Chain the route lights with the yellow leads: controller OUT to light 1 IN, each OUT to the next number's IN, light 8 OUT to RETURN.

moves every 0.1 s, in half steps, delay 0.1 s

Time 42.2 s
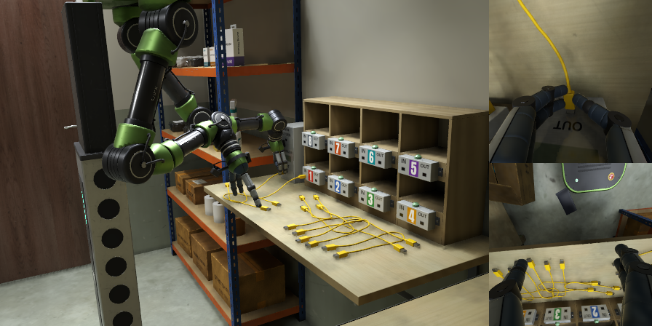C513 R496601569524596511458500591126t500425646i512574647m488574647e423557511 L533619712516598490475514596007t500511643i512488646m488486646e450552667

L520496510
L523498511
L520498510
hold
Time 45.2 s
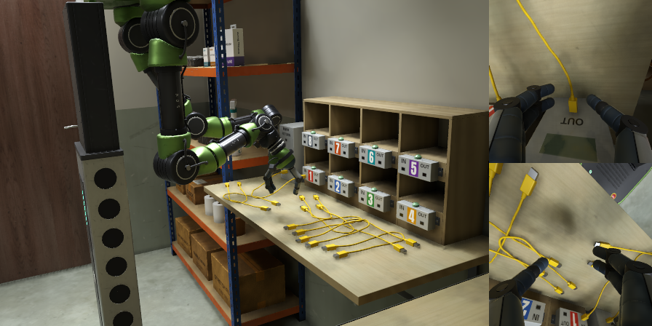C513 R529609607504598518407497536063t500459646i512539647m488539647e448567545 L526613709517598490475514596047t500532645i512468646m488469646e441557662

R592518611498438501500t500515497i500488498m500488498 L364480424508492497500
R584516600498442501500t500504499i500497499m500497499 L363484422508490497500
R566512580498454501500t500514497i500489498m500489498 L362486420508490497500
R549508560499464498500t500496501i500502501m500502501 L362488420509490496500
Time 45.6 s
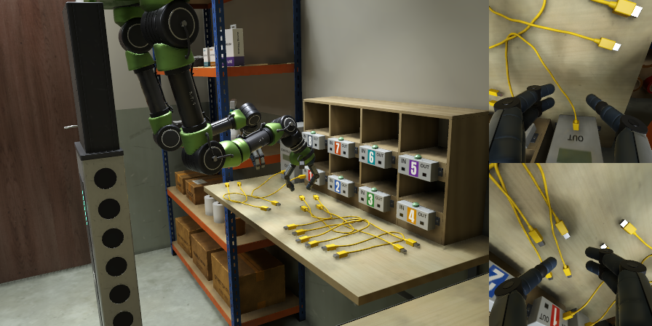C513 R544612624496599516400495503042t500471644i512530646m488530646e466565560 L507608698520598495471511595047t500532645i512468646m488469646e418566652

R528506534 L362488420509490496500
R511502514502490499500 L362488420509490496500
L362486420509490498500
L365486421509490498500
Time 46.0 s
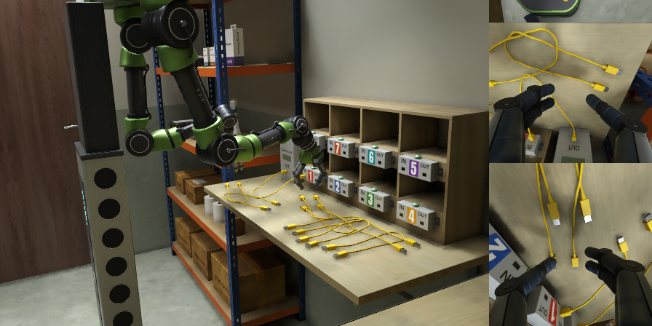C513 R553613634493599513401495484042t500470645i512529646m488529646e474562567 L484606686523597502465506594046t500532645i512468646m488469646e392567643

L374488426509492498500
L385490435506492498500
R500500500 L406492447506494498500
L429494461
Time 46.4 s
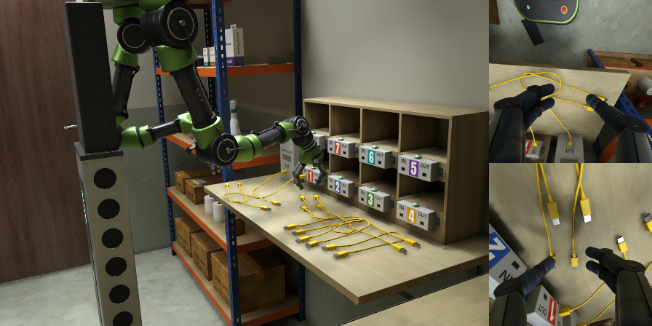C513 R553613634492599514402495483045t500468645i512530646m488530646e474562567 L459604672524597509460501592046t500532645i512468646m488469646e367560642

L458496476
L481498487500498500500
hold
hold
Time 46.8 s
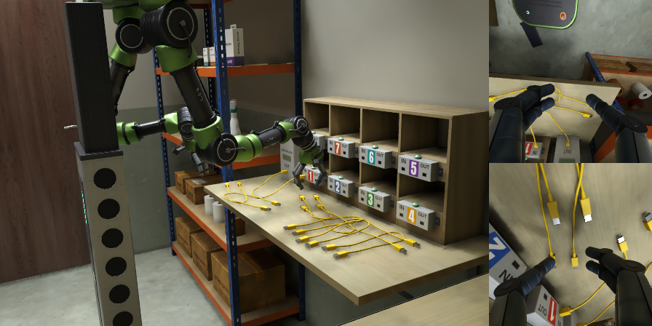C513 R553613634492599514402495483045t500468645i512530646m488530646e474561567 L449603667525596512458500591046t500532645i512468646m488469646e357555647

hold
hold
hold
R496498498
L500500497
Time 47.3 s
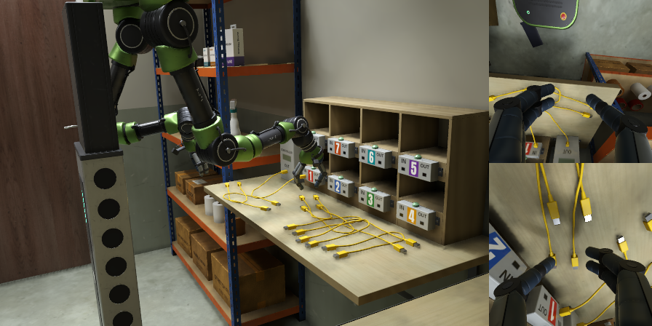C513 R553613634493599514402495483045t500468645i512530646m488530646e474562567 L449603667525596512458500591046t500532645i512468646m488469646e357555648

hold
hold
hold
B500501500
B500509500
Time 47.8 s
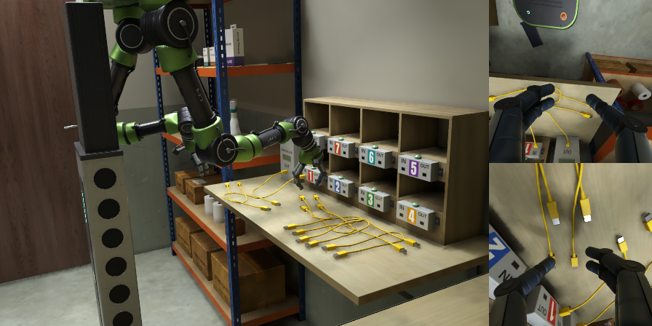C513 R553613634493599514402495483045t500468645i512530646m488530646e474562567 L449603666525596512458500591046t500532645i512468646m488469646e357556648

B501522500
B501533501
L493502510 B501533501
B500522501
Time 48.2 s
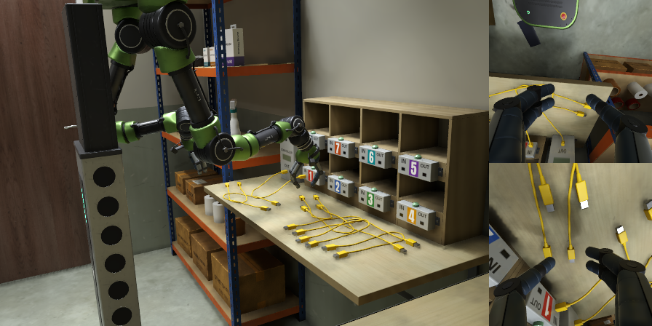C513 R550613639492599515402495483045t500468645i512530646m488530646e471562574 L447603672525596512458499591046t500532645i512468646m488469646e354556654

hold
hold
hold
hold
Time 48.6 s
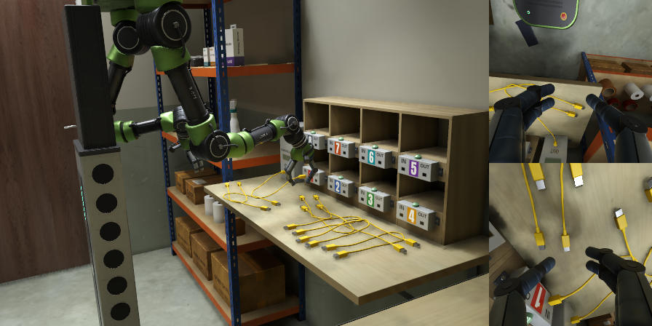C513 R547613646493599514402495483045t500468645i512530646m488530646e469562579 L444603679525596511457500590046t500532645i512468646m488469646e352556660

hold
hold
hold
hold
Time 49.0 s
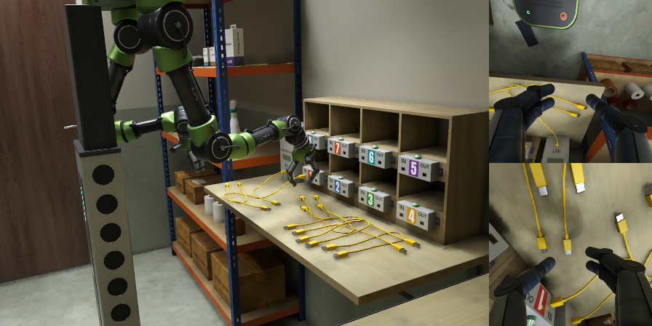C513 R548613645492599514402495483045t500468645i512530646m488530646e469562578 L444603678525596512457500590046t500532645i512468646m488469646e352556659

R499498496
R500498493500500500500
hold
hold
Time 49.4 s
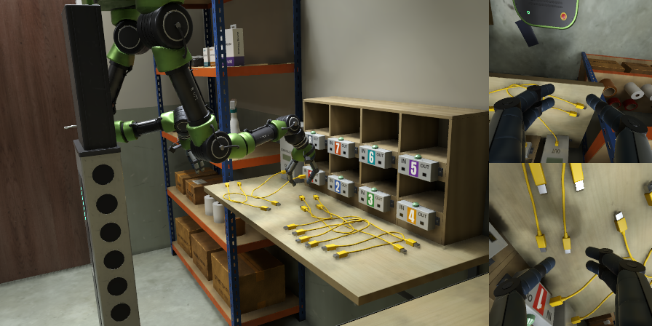C513 R547613646493599514402495483045t500468645i512530646m488530646e469562579 L444603678525596512457500590046t500532645i512468646m488469646e352556659

R496510498
R496520495
R502528496
R509526498
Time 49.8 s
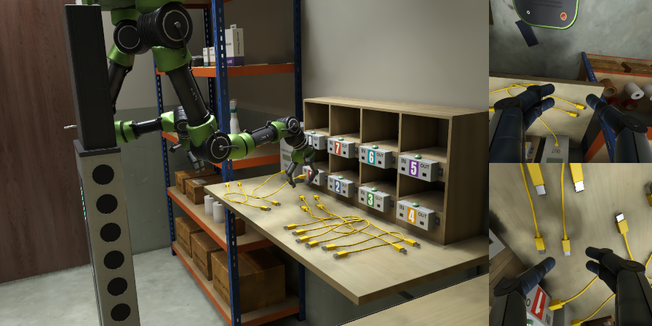C513 R547615646493599514402495483045t500468645i512530646m488530646e468562578 L444603678525596511457500590046t500532645i512468646m488469646e352556659

hold
R504508499
hold
hold
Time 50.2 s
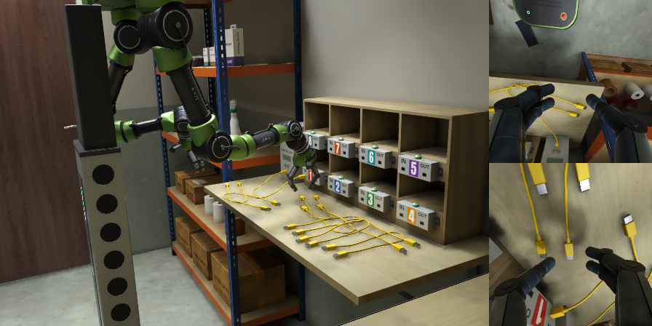C513 R548618646492599514402495483045t500468645i512530646m488530646e469561579 L444603678525596512457500590046t500532645i512468646m488469646e352556659

hold
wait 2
R499510498500502497500t500504500i500495500m500495500
R499524498
R498536497t500504500i500495500m500495500
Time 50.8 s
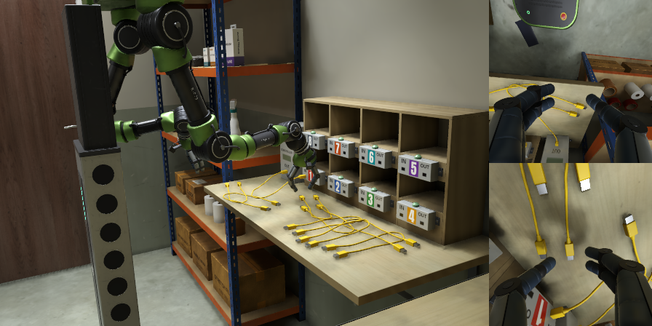C513 R548619646493599514402496483041t500470645i512528647m488528646e469561579 L444603678525596512457500590046t500532645i512468646m488469646e352556659

R498538497t500504500i500495500m500495500
R500534497t500504500i500495500m500495500
R500528497t500504500i500495500m500495500
R499520498t500504500i500495500m500495500
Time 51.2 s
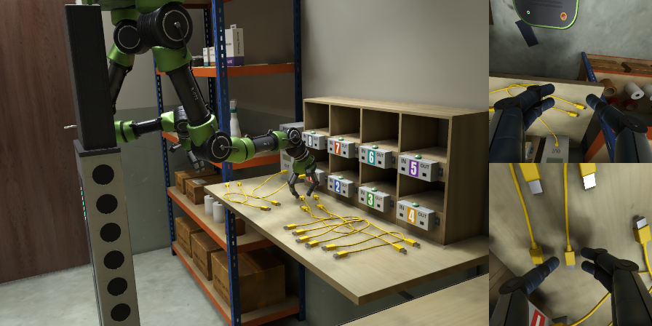C513 R548626645494599514401496483030t500475645i512522646m488522646e469562579 L444603678525596512457500590046t500532645i512468646m488469646e352556659

R499512498t500504500i500495500m500495500
Rt500504500i500495500m500495500
Rt500504500i500495500m500495500
Rt500504500i500495500m500495500
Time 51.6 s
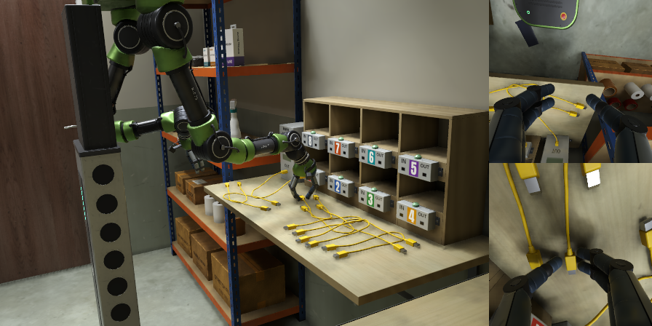C513 R548628645494599514401496484020t500480645i512517646m488517646e469561579 L444603678525596512457500590046t500532645i512468646m488469646e352556659

Rt500504500i500495500m500495500
Rt500504500i500495500m500495500
Rt500499500i500495500m500499500
Rt500510496i500492497m500492497
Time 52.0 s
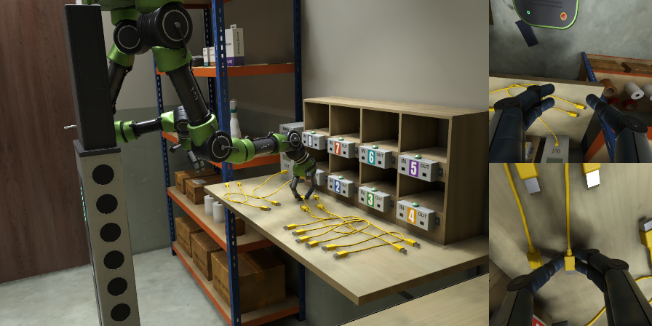C513 R548628645494599514401496484013t500483645i512513647m488513647e469561579 L444603678525596512457500590046t500532645i512468646m488469646e352556659

Rt500521489i500484492m500483492
Rt500530483i500478488m500477488
Rt500528485
Rt500521490i500483492m500481491
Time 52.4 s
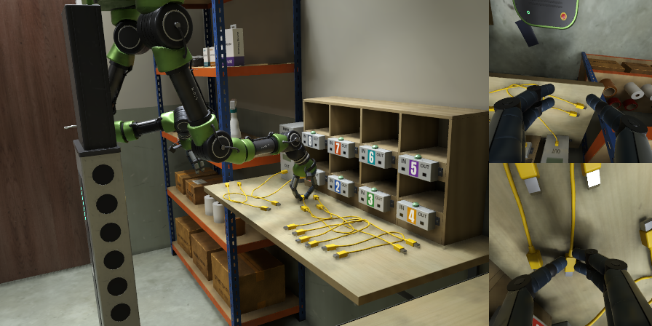C513 R548628645494599514401496484007t500487643i512511646m488512646e469561579 L444603678525596512457500590046t500532645i512468646m488469646e352556659

Rt500517493i500486494m500484493
hold
hold
hold
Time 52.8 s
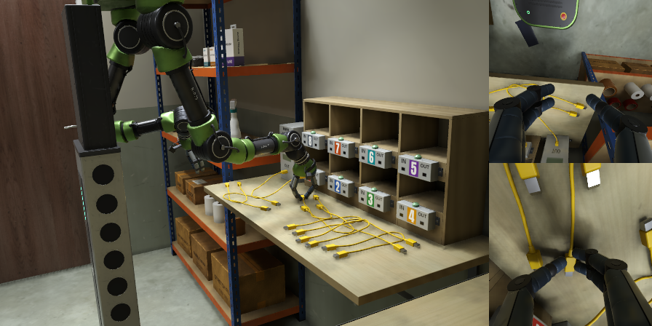C513 R548628645494599514401496484008t500486643i512511646m488512646e469561579 L444603678525596512457500590046t500532645i512468646m488469646e352556659

hold
R492476496500506500500
R485454493500514503500
R482436499501534504500
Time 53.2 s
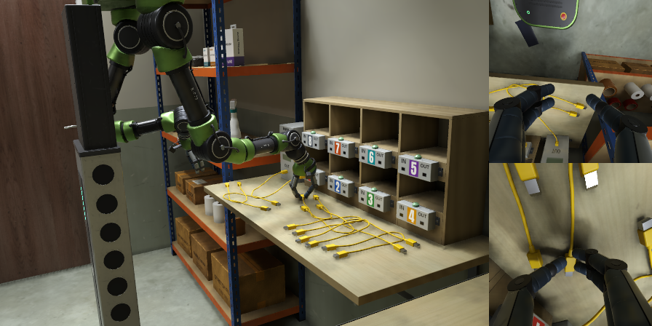C513 R548626645494599514401496485008t500486643i512511646m488512646e469561579 L444603678525596512457500590046t500532645i512468646m488469646e352556659

R479434505500556507500
R485446516499576508500t500521490i500483492m500481491
R489462523500588510500t500523488i500481491m500479490
R496478528502594509500t500526486i500479489m500477488
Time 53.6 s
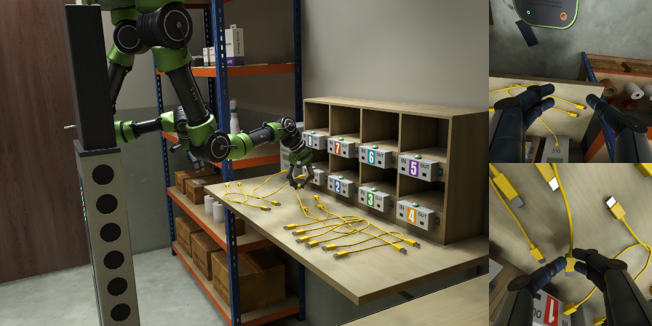C513 R545616647495599516402492518008t500486643i512511646m488512646e468562580 L444603678525596512457500590046t500532645i512468646m488469646e352556659

R501484532502594509500
R512492533503590508500
R523498535505580506500
R538506532504558505500
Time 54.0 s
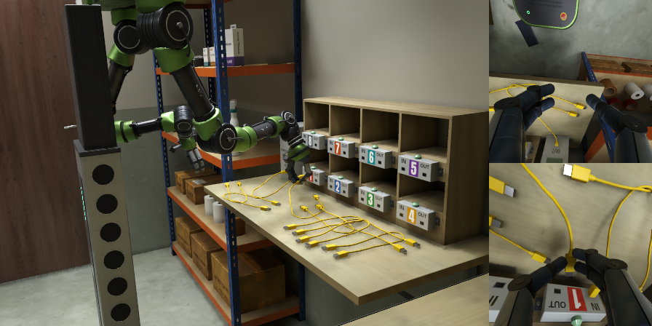C513 R545614651499598519422487562007t500487643i512511646m488512646e473557588 L444603678525596512457500590046t500532645i512468646m488469646e352556659

R543510528502536503500t500523488i500480491m500479490
R535508517t500518491i500485493m500483492
Rt500520490i500483492m500481491
Rt500519491m500482492
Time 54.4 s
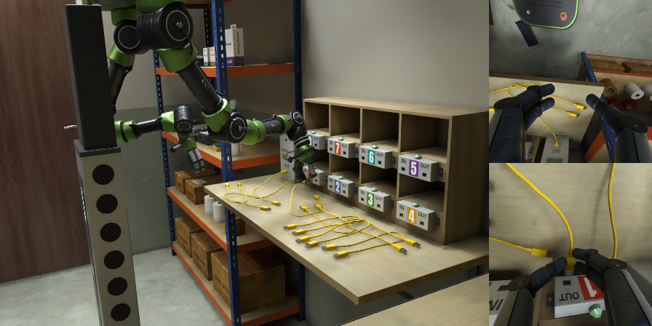C513 R553616657502598521443484580008t500487643i512511646m488512646e481550597 L444603679525596512457500590046t500532645i512468646m488469646e352556659

Rt500517492i500485493m500483492
hold
hold
hold
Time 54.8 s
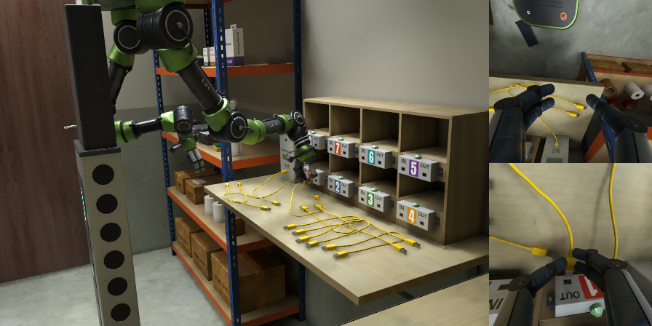C513 R553616657503598521443484580008t500487643i512511646m488512646e482550597 L444603678525596512457500590046t500532645i512468646m488469646e351555659

hold
hold
R506498501498500501500
R511498504
R516498505498500501500
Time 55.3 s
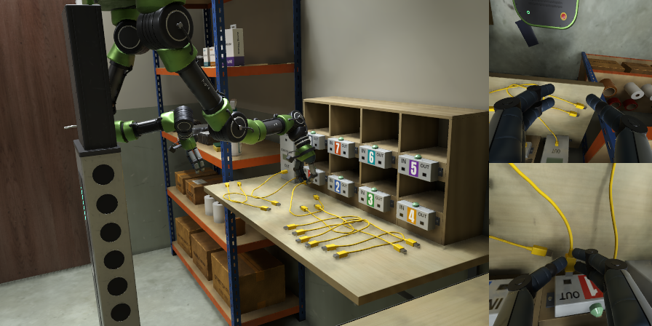C513 R553616657503598521442484580008t500487643i512511646m488512646e482550597 L444603678525596512457500590046t500532645i512468646m488469646e352556659

R515500507498500501500
R515498507
R514498505
R512498503
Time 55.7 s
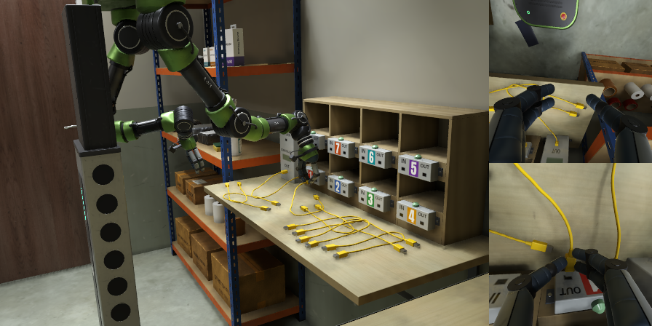C513 R556616658501598519443485580008t500487643i512511646m488512646e485546600 L444603678525596512457500590046t500532645i512468646m488469646e352555659

R510498503
Rt500519491i500484493m500482492
Rt500522489i500482491m500480490
Rt500524487i500479490m500478489
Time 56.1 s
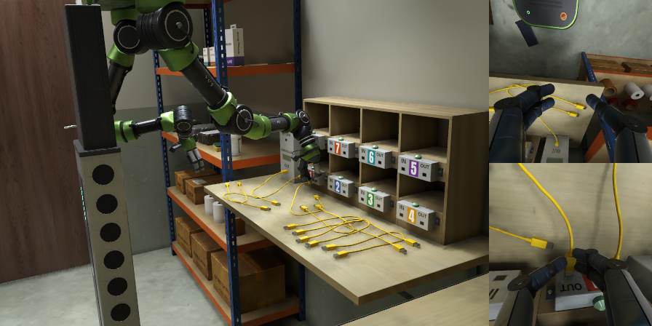C513 R557616659501598519443485580008t500487643i512511646m488512646e487545601 L444603678525596512457500590046t500532645i512468646m488469646e352555659

Rt500525486i500478489m500477488
hold
R503498500
R507498502
R511498504
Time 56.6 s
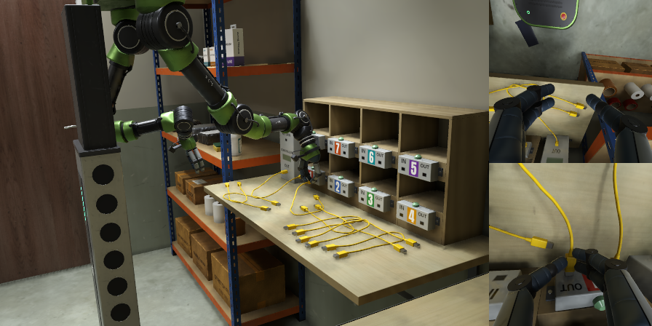C513 R557616659501598519443485580007t500487643i512511646m488512646e487545601 L444603678525596512457500590046t500532645i512468646m488469646e352556659

R515498507
R516498508
R519498509
R522496509
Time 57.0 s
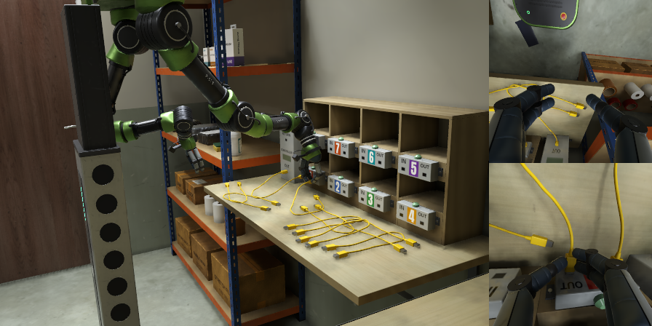C513 R558616659501598519443485580007t500487643i512511646m488512646e489543603 L444603678525596512457500590046t500532645i512468646m488469646e352556659

hold
hold
R512498506
hold
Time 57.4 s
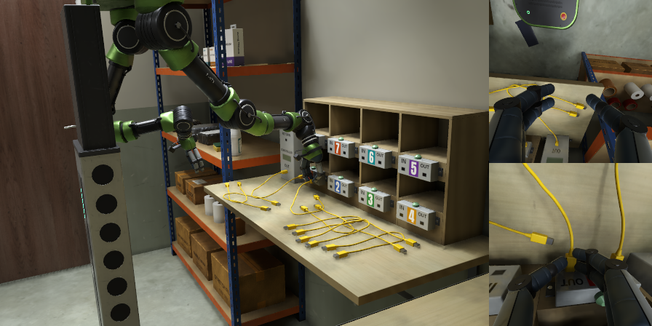C513 R560616660501598519442485580007t500487643i512511646m488512646e490541604 L444603678525596512457500590046t500532645i512468646m488469646e352556659

hold
R504498502t500524487i500479489m500477489
R497498500t500510495i500493496m500491495
R496498498t500482503i500520502m500519501
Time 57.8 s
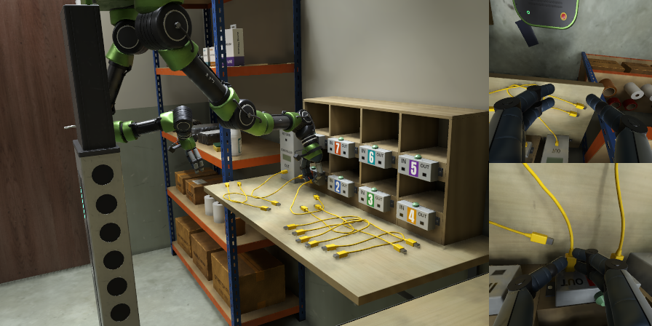C513 R560616660501598519442485580007t500487643i512511646m488512646e490541604 L444603678525596512457500590046t500532645i512468646m488469646e352556659

Rt500466504i500534502m500533502
Rt500461503i500542500m500541500
R492494496t500472500i500528499m500528499
R484486492500498500500t500487498m500513498
